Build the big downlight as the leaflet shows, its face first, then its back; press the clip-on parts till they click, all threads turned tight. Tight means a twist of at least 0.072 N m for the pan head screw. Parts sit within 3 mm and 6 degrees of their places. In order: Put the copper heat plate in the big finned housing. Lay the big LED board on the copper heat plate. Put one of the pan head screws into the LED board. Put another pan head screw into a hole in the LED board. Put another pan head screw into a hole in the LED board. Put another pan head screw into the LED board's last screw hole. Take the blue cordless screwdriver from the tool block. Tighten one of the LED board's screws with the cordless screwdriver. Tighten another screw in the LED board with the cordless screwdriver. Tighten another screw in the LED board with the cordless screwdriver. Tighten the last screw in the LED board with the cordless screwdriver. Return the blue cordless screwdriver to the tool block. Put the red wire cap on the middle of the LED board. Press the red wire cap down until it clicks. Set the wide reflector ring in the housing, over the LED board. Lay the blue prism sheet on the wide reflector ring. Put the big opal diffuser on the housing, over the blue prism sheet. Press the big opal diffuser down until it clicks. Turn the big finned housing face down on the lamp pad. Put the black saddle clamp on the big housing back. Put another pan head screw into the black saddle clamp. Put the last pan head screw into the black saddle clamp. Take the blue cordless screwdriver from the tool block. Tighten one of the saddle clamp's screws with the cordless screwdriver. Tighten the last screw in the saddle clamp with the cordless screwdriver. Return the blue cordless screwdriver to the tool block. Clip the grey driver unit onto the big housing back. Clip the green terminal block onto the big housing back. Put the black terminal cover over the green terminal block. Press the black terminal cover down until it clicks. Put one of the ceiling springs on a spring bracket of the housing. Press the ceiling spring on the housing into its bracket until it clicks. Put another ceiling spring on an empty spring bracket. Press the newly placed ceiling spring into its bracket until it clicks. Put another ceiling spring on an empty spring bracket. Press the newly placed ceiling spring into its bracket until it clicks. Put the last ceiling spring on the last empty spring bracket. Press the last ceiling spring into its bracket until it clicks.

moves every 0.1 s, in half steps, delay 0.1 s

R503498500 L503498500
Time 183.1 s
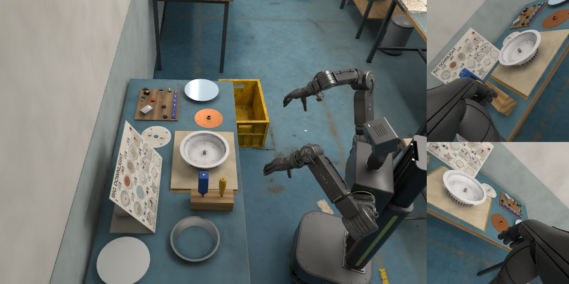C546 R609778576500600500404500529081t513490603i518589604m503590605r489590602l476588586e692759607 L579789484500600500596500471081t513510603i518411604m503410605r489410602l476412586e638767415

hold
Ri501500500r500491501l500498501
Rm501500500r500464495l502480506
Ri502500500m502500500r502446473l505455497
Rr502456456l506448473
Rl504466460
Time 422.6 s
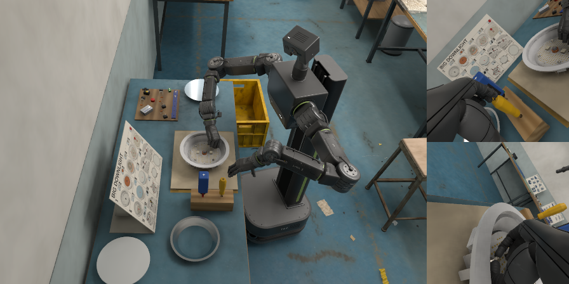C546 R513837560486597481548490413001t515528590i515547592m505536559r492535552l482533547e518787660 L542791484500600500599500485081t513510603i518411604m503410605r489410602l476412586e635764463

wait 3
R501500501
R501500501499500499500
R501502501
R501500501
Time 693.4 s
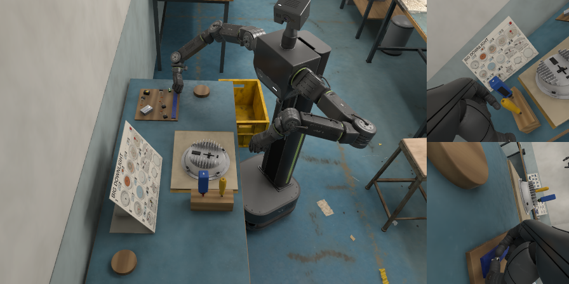C546 R458846676462588472549493413000t515530590i515548592m505536562r491533556l482533550e519764714 L556767496500600500599500511025t513487605i513435605m505464563r492466555l482467550e652739497

Rt500497500i500499499
Rt500499499i500499499m500500499r500501499l500500499
Rt500500499r500501498
Rt500503499i500498499m500500498l500500498
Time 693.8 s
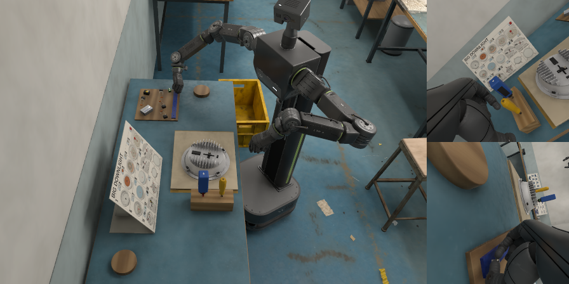C546 R458846676462588472549493413000t515528590i516546591m505536562r491534555l482533550e519764714 L556767496500600500599500511025t513487605i513435605m505464563r492466555l482467550e652739497

Rt500502500r500500498
Rm500500498
hold
R503496500
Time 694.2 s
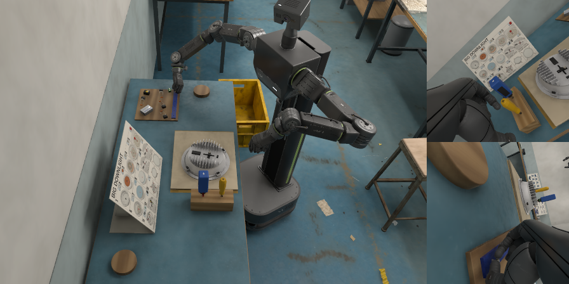C546 R458846676462588472549493413000t515529590i516546591m505536559r491534553l482533548e519764714 L556767496500600500599500511025t513487605i513435605m505464563r492466555l482467550e652739497

R503494500
R500490500e506504503
R500488500e507504504
R503488500e507502504
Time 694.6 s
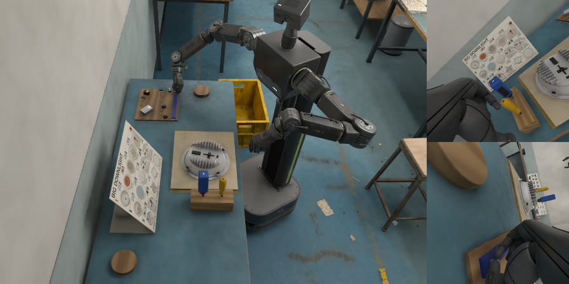C546 R458845676462588472549493413000t515529591i516546591m505536559r491534553l482533548e519764715 L556767496500600500599500511025t513487605i513435605m505464563r492466555l482467550e652739497

R503488500e504498504
R503488500e504498504
Re503500503
hold
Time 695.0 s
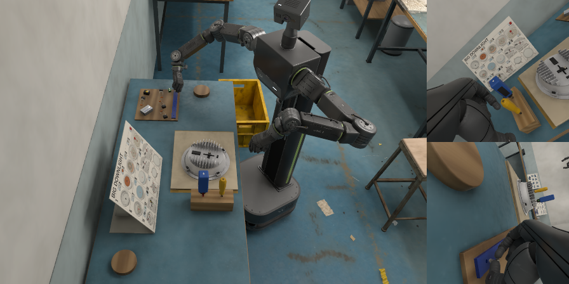C546 R458844675462588472549493413000t515529591i516546591m505536559r491534553l482533548e520763715 L556767496500600500599500511025t513487605i513435605m505464563r492466555l482467550e652739497

hold
hold
R501498499
R503496494500498500500
R506492489500496500500
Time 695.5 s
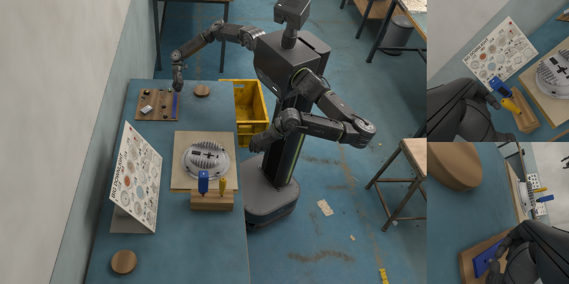C546 R458843675462588472549493413000t515529591i516546591m505536559r491534553l482533548e520763715 L556767496500600500599500511025t513487605i513435605m505464563r492466555l482467550e652739497

R508488483e504500504
R513486476500494500500
R514484469500494500500
R517480460501492499500
